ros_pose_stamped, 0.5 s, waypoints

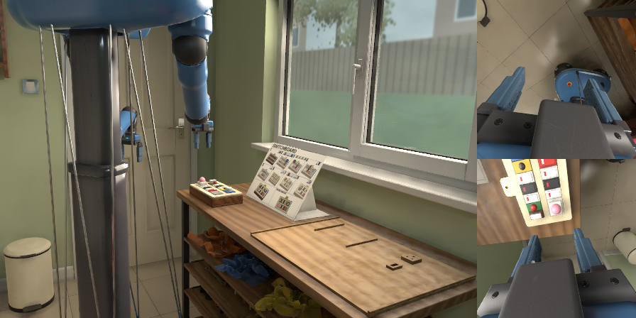R 637 3 252, 0 0 -100, -78 63 0, 53. L 535 350 176, 0 0 -100, 0 -100 0, 94. Base. Camera -1090 -813 548, 92 34 -18, 34 -94 2
right_pose: {position: {x: 0.6367, y: 0.0032, z: 0.2517}, orientation: {x: 0.430, y: -0.903, z: 0.001, w: 0.003}}
right_gripper: {position: 0.0528}
left_pose: {position: {x: 0.5352, y: 0.3504, z: 0.1761}, orientation: {x: 1.000, y: 0.000, z: 0.000, w: 0.000}}
left_gripper: {position: 0.0940}
base: {forward: 0.0000, left: 0.0000, turn_left: 0.000}

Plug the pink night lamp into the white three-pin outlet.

finished: true
